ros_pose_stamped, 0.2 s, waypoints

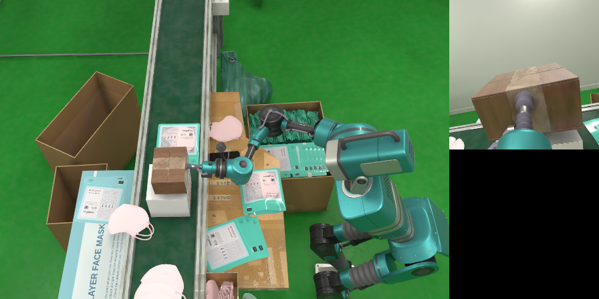R 639 -80 1012, 99 0 15, 0 -100 0, 0. Camera 479 803 2363, 2 -57 -82, -100 0 -2
pose: {position: {x: 0.6393, y: -0.0800, z: 1.0118}, orientation: {x: -0.652, y: -0.001, z: -0.758, w: 0.002}}
gripper: {position: 0.0000}

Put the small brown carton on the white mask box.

pose: {position: {x: 0.6535, y: -0.0764, z: 0.9926}, orientation: {x: -0.655, y: -0.002, z: -0.756, w: 0.003}}
